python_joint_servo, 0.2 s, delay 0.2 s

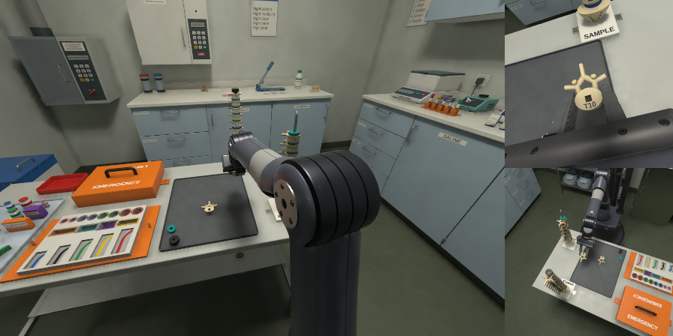R joints -7 25 74 -4 41 7, 653 61 136, 64 3 -77, 4 -100 0, 35. Torso joints 232. Base. Head -12 32. Camera 28 134 540, 83 -18 -53, -21 -98 0
arm.servo_j([-0.120, 0.434, 1.294, -0.072, 0.723, 0.116])
arm.gripper.move(0.035)
torso.move(0.232)
base.move(0.000, 0.000, 0.000)
head.move(-0.217, 0.559)

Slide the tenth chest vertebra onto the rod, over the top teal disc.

arm.servo_j([-0.052, 0.310, 1.184, -0.016, 0.954, 0.028])
arm.gripper.move(0.025)
